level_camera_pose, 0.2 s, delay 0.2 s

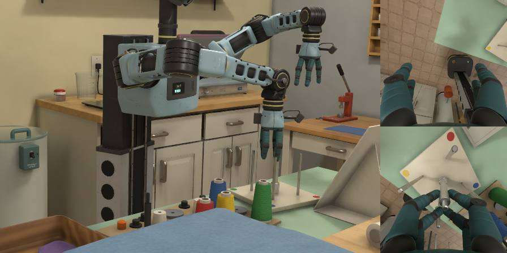R 246 391 1643, 0 100 -3, -2 -3 -100, 10, tips 18 -12 131, 19 14 131, -19 5 128, -19 -7 128. L 418 209 2010, 0 100 0, -49 0 -87, 112, tips 19 66 131, 19 -66 131, -19 -66 131, -19 66 131. Base. Camera 524, 1 19 98, 100 -3 0
R562598661500600497498497400010t500500500i500500500m500500500r500500500 L604552752500600500451500413112t500500500i500500500m500500500r500500500 B500500500

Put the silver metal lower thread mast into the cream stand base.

R563598663499600497443497418000t500512495i500478489m500489494r500511495
